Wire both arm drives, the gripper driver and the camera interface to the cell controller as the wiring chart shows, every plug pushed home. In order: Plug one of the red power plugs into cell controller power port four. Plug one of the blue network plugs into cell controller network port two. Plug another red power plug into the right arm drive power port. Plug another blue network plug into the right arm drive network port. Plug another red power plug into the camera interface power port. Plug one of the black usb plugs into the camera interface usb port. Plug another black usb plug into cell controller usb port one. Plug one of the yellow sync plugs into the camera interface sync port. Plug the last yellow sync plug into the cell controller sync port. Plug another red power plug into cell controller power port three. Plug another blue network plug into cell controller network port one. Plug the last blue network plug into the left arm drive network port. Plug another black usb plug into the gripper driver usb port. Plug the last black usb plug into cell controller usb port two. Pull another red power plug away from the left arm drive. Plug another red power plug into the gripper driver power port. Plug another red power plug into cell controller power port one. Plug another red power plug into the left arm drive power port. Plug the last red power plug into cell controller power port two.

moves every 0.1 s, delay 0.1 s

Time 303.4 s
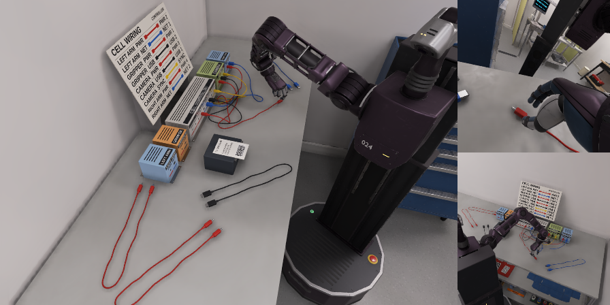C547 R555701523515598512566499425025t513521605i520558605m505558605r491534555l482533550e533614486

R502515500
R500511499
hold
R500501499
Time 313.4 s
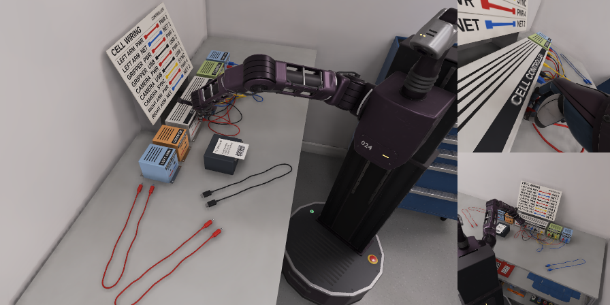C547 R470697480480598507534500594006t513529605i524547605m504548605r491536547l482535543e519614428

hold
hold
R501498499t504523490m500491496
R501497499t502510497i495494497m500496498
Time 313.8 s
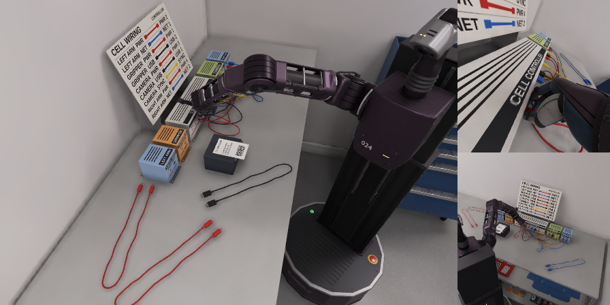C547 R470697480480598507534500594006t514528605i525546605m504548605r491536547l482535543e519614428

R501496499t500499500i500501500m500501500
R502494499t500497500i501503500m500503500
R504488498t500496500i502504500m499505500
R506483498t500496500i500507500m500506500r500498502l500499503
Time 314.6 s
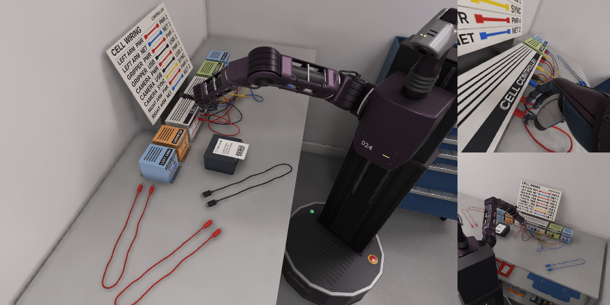C547 R473689479480598507534500594019t513523605i523555605m505555605r491534552l482533547e523606426

Ri498500500r500500502l500500501
Rl501500501
hold
R501496494t500506500i499495500m500495500r500500501l501499502
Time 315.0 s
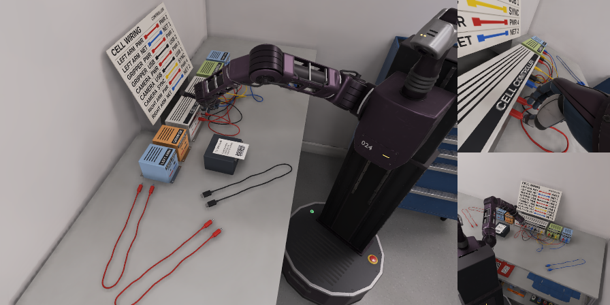C547 R474689479480598507534500594018t513524605i521555605m505555605r491534554l482533548e523606426

R501490484500500499500i499496500
R501482472t500506500i500495500m500495500
R502476463500499498500t500503499i500499500m500499500
R501475456499498497500t501511496i499495498m500495498r500500499l500501499
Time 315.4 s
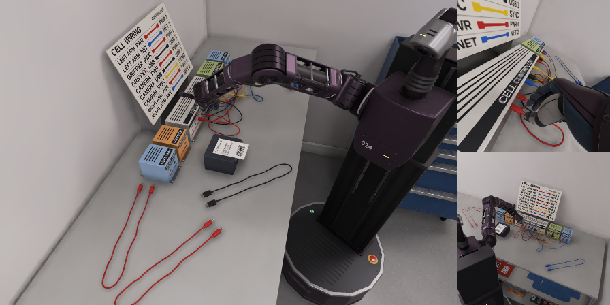C547 R474684472481598507534500594007t513530605i520550605m505550605r491534555l482532550e526602420

R501477451498498496500t500504499i500499500m500498500r501500500l500501500e513491476
R500485449498498495500t501509497i499496499m500496498r500500499l500501499e510498475
R500494446498497493500t501511495i499495498m500495497r500500497l500500498
R499504448497497492500t499495502i500500501m500501501r500500501l500499500
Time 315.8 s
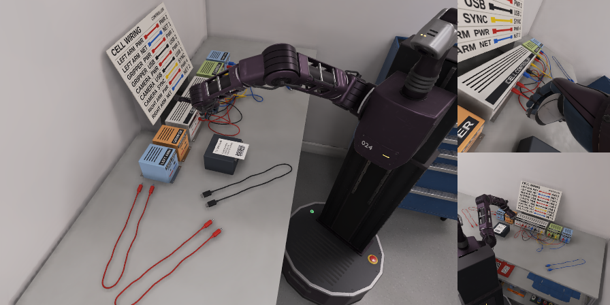C547 R474677452486599505531499595000t513538602i519547604m505546604r492534555l482533549e531600411

R498512452497497492500l500500501
R497518464497497494500r500500502e495523486
R495521481t500496501l500500501e493525489
R495517494499499499500e492520496
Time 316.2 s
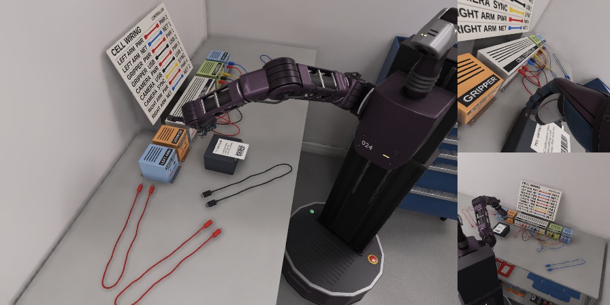C547 R474682435496600502527500596003t512532605i520548606m505547605r492534555l482533550e530608405

R497509500e495509502
hold
R502499501500500500500
hold
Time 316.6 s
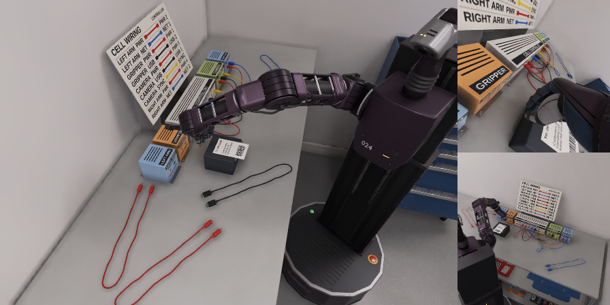C547 R472686434497600501527500596004t512531605i520548606m505548605r492534555l482533550e528610405

hold
hold
R501501500
R501503500
R501504500
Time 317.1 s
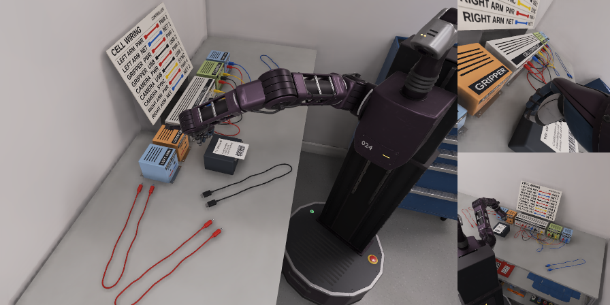C547 R472686434497600501527500596004t512531605i520548606m505548605r492534555l482533550e528611405

R501505501
R501505501
R501505501
R501505500
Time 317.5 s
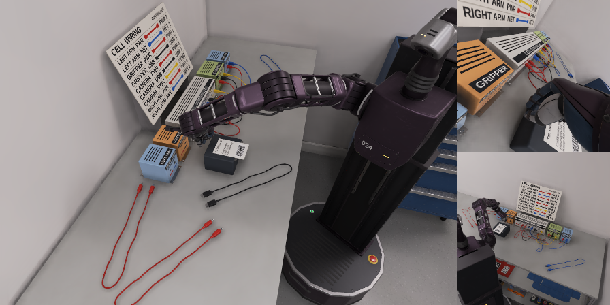C547 R472688435497600501527500596004t512531605i520548606m505548605r492534555l482533550e527612405

R501506500
R501506500
R501505500
R501505500
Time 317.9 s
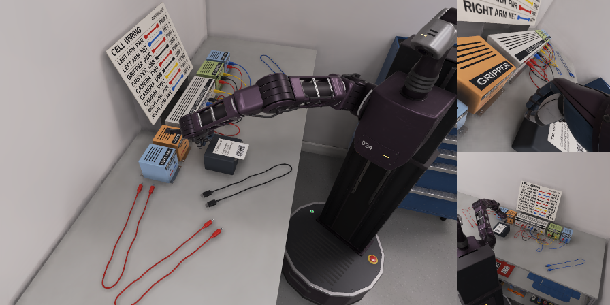C547 R472691435497600501527500596004t512531605i520548606m505548605r492534555l482533550e527614405

R501505500
R502506500
R502505500
R502503500
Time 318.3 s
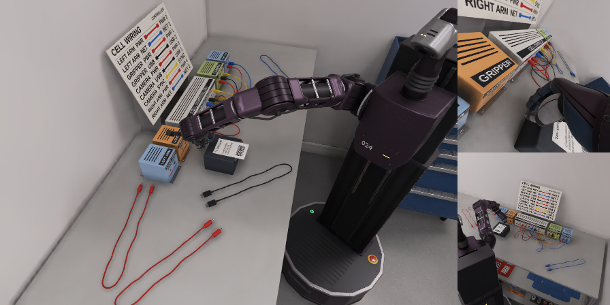C547 R472693435497600501527500596004t512531605i520548606m505548605r492534555l482533550e526616405

hold
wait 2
R502499500
R504499499
R505499499
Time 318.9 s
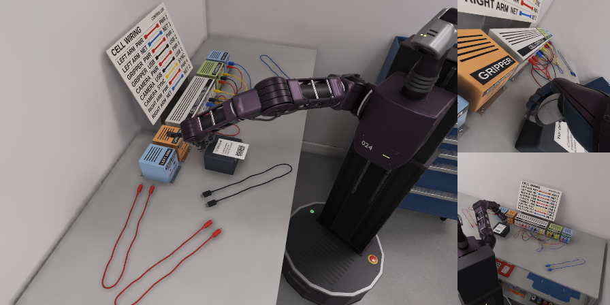C547 R472694435497600501527500596004t512531605i520548606m505548605r492534555l482533550e527616405

R505499498
R505499499
R505499499
R505499499
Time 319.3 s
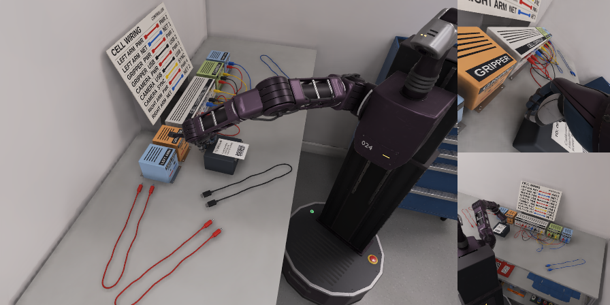C547 R474694434497600501527500596004t512531605i520548606m505548605r492534555l482533550e527615404

R505499498
R505499498
R505499499
R506500499
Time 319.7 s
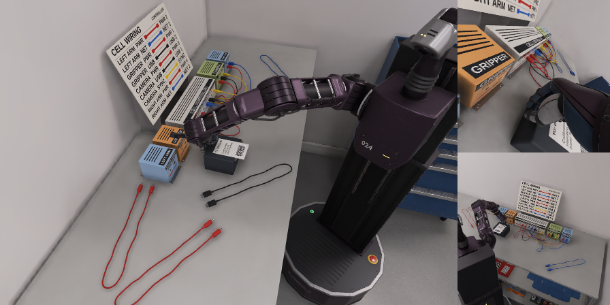C547 R475694434497600501527500596004t512531605i520548606m505548606r492534555l482533550e528614403

R502499500
R501499500500500500500
hold
hold
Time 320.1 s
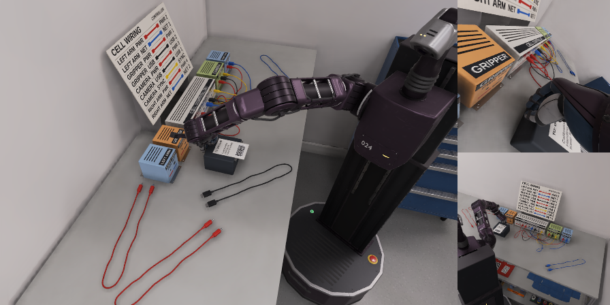C547 R475694434497600501526500597004t513531605i520548606m505548605r492534555l482533550e528614403

hold
Rm500500499
hold
R504499499
R506499499
R509499498
R512499497
R516499496m499499501
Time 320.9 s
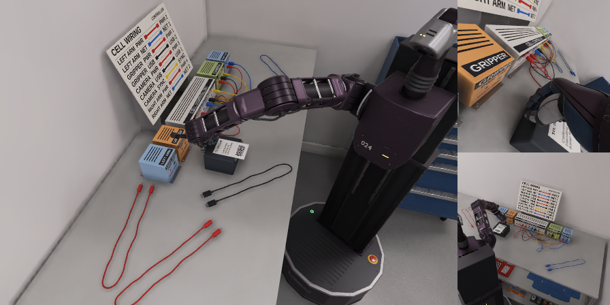C547 R475694434496600501526500597004t513531605i520548606m506548605r492534555l482533550e529613402

R520499495500501500500
R522499495m498498500
R521499494m497497499
R519500494
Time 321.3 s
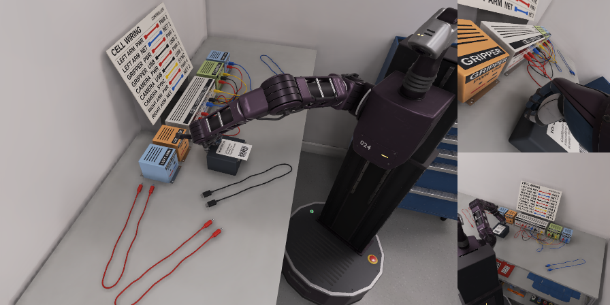C547 R480694433496600501525500597005t513531605i520548606m507550606r492534555l482533550e532610399

R517500495m498496499
R515500496
R514500496m498495498
R512500496
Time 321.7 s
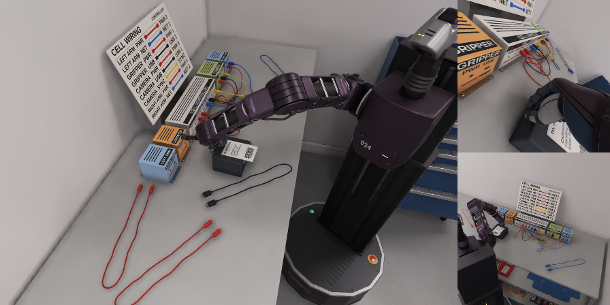C547 R484694432496600501525500597005t513531605i520548606m506549606r492534555l482533550e534608397

hold
hold
Rm498495498
hold
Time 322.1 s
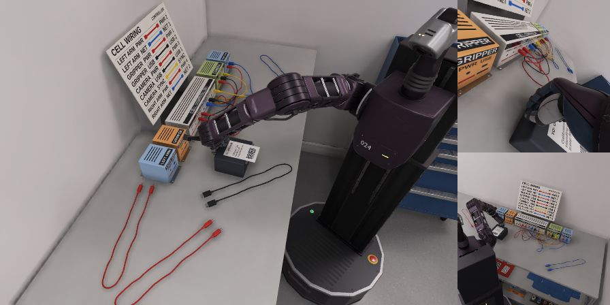C547 R485694431496600501525500597004t513531605i520548606m505548606r492534555l482533550e535608397

R504498499
R499494501
R495488502
R495481501
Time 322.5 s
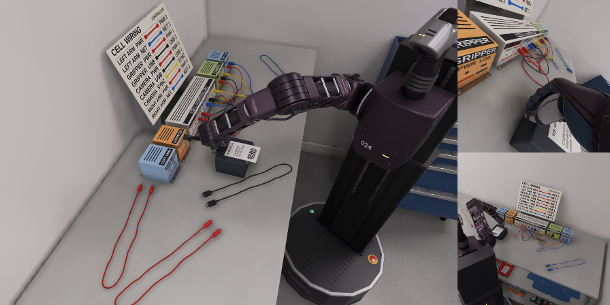C547 R485693432497600501526500597003t513531605i520548606m504546605r492534555l482533550e534608398

R497477501m501501500
R498477501m501503501
R499480501
R501488500m501502501
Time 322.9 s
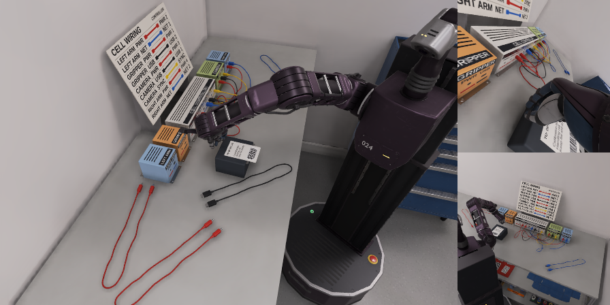C547 R483685432497600501526500596003t513531605i520548606m504546604r492534555l482533550e536604399

hold
hold
hold
R504497504500494502500t500492500i500508500m500509500
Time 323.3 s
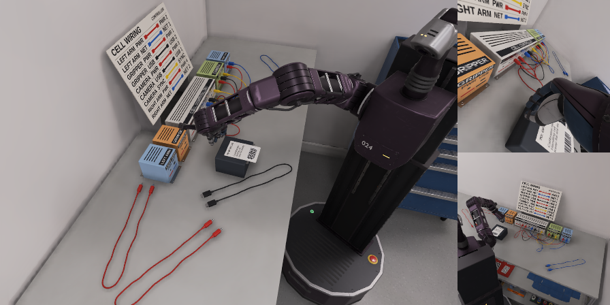C547 R483683432497600501526500596004t513531605i520548606m505547605r492534555l482533550e536603399

R507495509501487503500t500488500i500512500m500513500
R512492516501479503500
R516492522500474502500
R518492526500471501500
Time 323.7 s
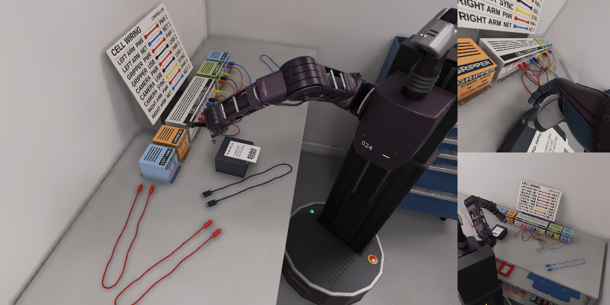C547 R486681438493600500501500600027t512520605i520559606m505559605r492534555l482533550e542596399

R518493527500471501500
R518493527500470501500
R519493526500470500500
R519493526500470500500
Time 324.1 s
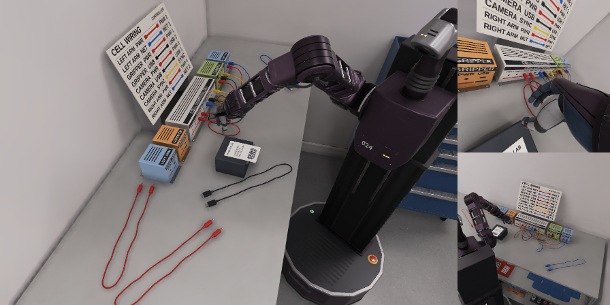C547 R493678449493600497461500592028t513519605i520560606m505560605r492534555l482533550e546587404

R518493527500471500500
R517494527500471501500
R517495526500470501500
R518497526500470501500
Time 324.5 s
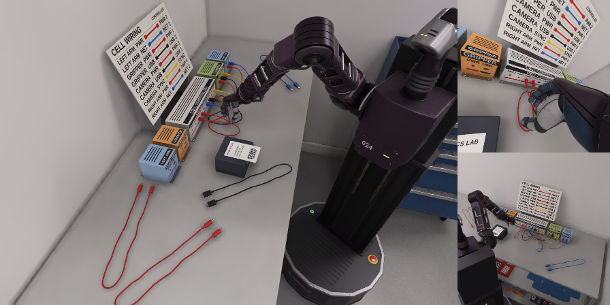C547 R500676459495600494427500569028t513519605i520560606m505560605r492534555l482533550e546581413

R518499526500470500500
R518503526500470500500
R517507526500470500500
R517510526500471500500
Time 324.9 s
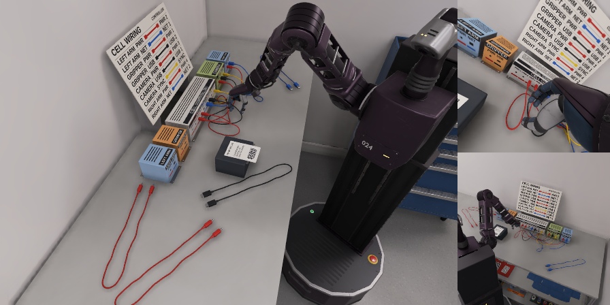C547 R506677470497600493406500533028t513519605i520560606m505560605r492534555l482533550e540581430

R517511527500471500500e490507559
R517512526499471500500
R518512526499470501500
R518512526500470500500
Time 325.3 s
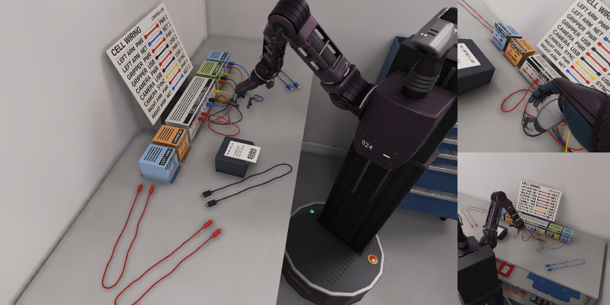C547 R513682481500600491400500493028t513519605i520560606m505560605r492534555l482533550e537584452

R517512526500470500500
R517512525500471500500
R517512525500471500500
R516514523499471499500
